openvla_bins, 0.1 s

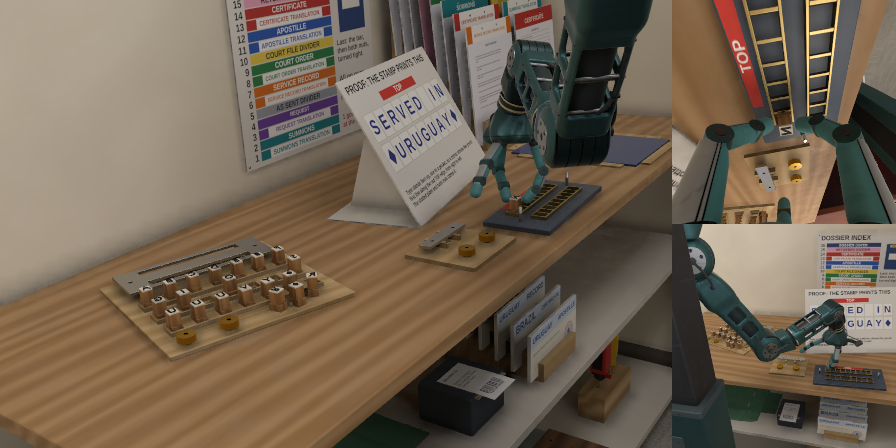R 317 -52 1459, 4 99 11, 26 9 -96, 90, tips 0 -23 152, 21 12 152, -98 56 135. Base. Camera 519, -8 -94 -34

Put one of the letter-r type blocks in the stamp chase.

118 121 116 132 119 127 155 128 128 128 128 128 128 128 128 128 128 128 128
